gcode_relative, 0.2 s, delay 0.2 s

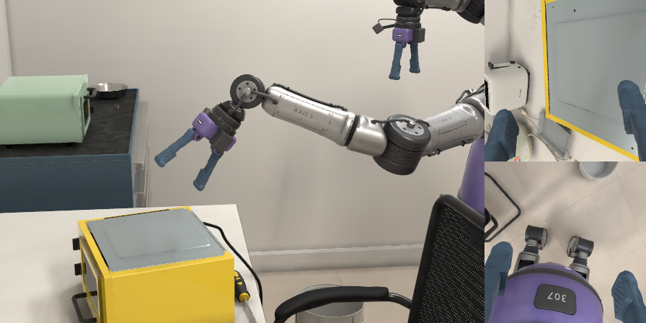R 375 31 1118, 0 0 -100, 0 -100 0, 100. L 422 866 1040, 42 51 -75, -16 -78 -61, 100. Camera -615 1931 1538, 61 -73 -31, -77 -63 0

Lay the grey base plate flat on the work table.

T2 G91 G1 X-4.9 Y-12.5 Z-12.3 A-0.4 B4.7 C-2.6 S100.0
